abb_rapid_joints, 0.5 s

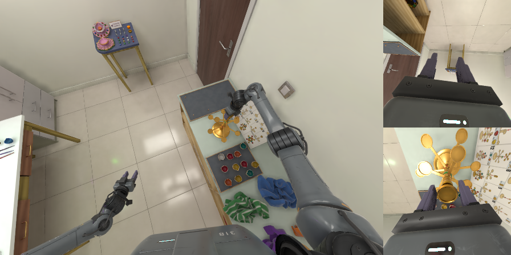R joints 49 22 -35 40 -75 -49 -123, 583 -305 289, 0 0 -100, 41 -91 0, 54. L joints -17 68 -63 110 38 -28 58, 273 361 240, 67 0 -74, 0 100 0, 47. Torso joints 770. Base. Head -6 69. Camera 216 -6 1077, 36 -4 -93, -10 -99 0
T_ROB_R: MoveAbsJ [48.7,22.0,-35.0,39.6,-75.0,-49.1,-122.5], vmax, fine, tool0;
T_ROB_R: g_MoveTo 54.0;
T_ROB_L: MoveAbsJ [-16.8,67.9,-62.8,110.5,37.9,-27.7,58.1], vmax, fine, tool0;
T_ROB_L: g_MoveTo 47.3;
Set_torso [770.2];
Set_base [0.0,0.0,0.0];
Set_head [-5.8,68.7];

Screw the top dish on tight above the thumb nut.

T_ROB_R: MoveAbsJ [48.8,22.0,-35.0,39.5,-75.0,-49.1,-122.6], vmax, fine, tool0;
T_ROB_R: g_MoveTo 14.0;
Set_base [0.1,0.2,0.0];
Set_head [-5.6,68.7];
